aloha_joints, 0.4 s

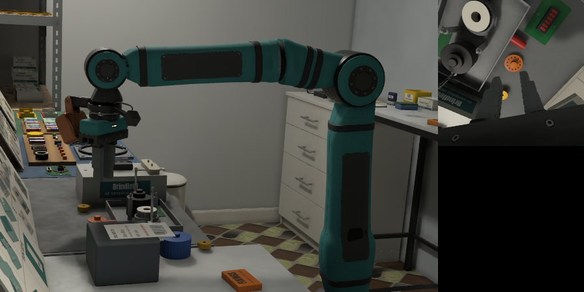R joints -2 -2 97 0 86 40, 636 18 109, -1 0 -100, 62 78 0, 25. Base. Camera 708 1407 465, -22 -95 -20, -98 21 6
[-0.030, -0.037, 1.688, 0.002, 1.493, 0.703, 0.23, 0.000, 0.000, 0.000]

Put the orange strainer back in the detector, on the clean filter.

[-0.025, -0.018, 1.764, -0.002, 1.394, 0.602, 0.23, 0.000, 0.000, 0.000]
